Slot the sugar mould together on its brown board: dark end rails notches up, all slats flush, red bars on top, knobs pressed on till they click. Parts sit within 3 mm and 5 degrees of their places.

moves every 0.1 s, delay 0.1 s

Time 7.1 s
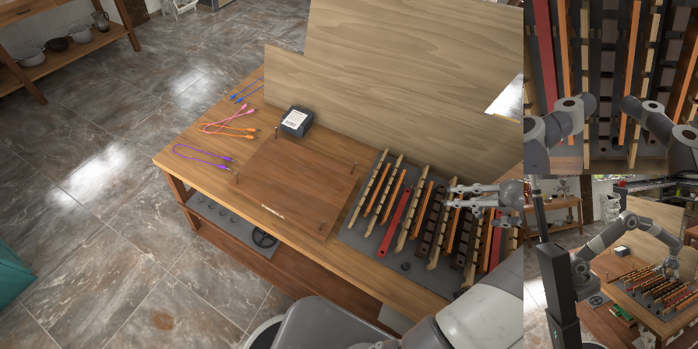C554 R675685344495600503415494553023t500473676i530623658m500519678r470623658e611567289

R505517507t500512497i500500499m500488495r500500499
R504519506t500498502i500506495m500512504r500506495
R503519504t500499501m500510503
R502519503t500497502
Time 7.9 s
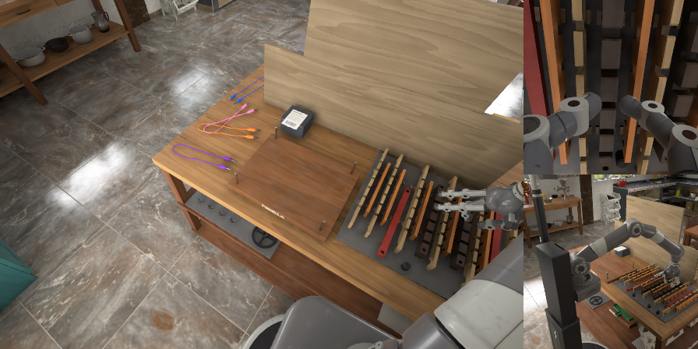C554 R678700348495600503416494554018t500478676i530623658m500520678r470623658e617578294

hold
hold
R500508499
R500515500
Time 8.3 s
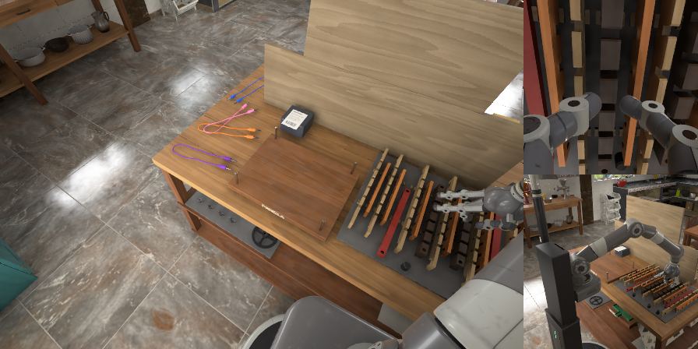C554 R678701348495600503416494554019t500478676i530622660m500520678r470622660e617579294

R500515500
R500510500
R500507500
R500507500
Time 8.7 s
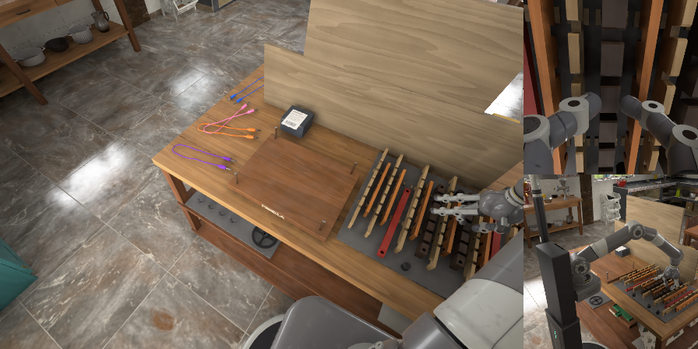C554 R678707348495600503416494554019t500478676i530622659m500520678r470622659e618582295

R500505500
hold
Rm500499500
Rt500506498i500501499m500490497r500501499
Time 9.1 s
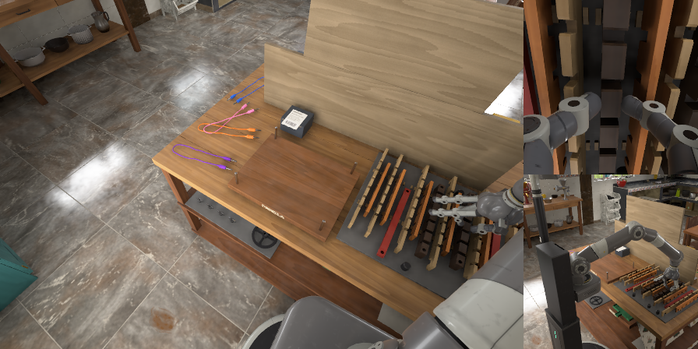C554 R678709348495600503416494554020t500478676i530622659m500521678r470622659e619583295

Rt500513495i500498502m500480492r500498502
Rt500519492i500494505m500472487r500494505
Ri500492506r500492506
R500495500t500518493i500491506m500473488r500491507
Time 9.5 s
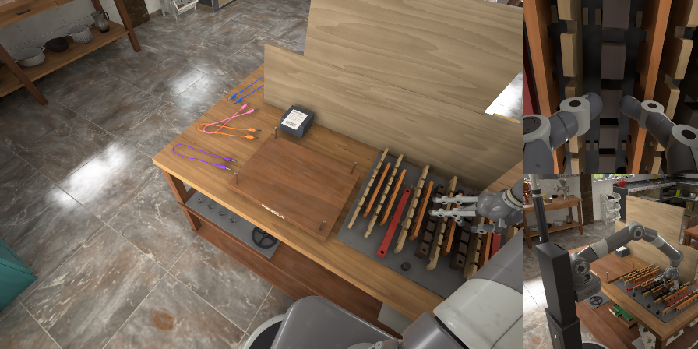C554 R678709348495600503416494554016t500479675i530619662m500519677r470619662e619583295

R500487500i500492505r500492506
R500475500i500492505r500493505e492486499
R499462500i500492505r500497502
R493454503i500492505r500499501
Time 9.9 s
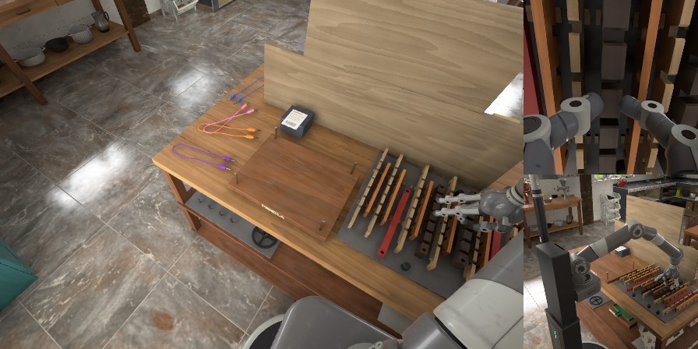C554 R678704348495600503416494553016t500480675i530609669m500519677r470609669e617580295

R484455507i500493504
R472465512
R459480518
R453492520i500497501
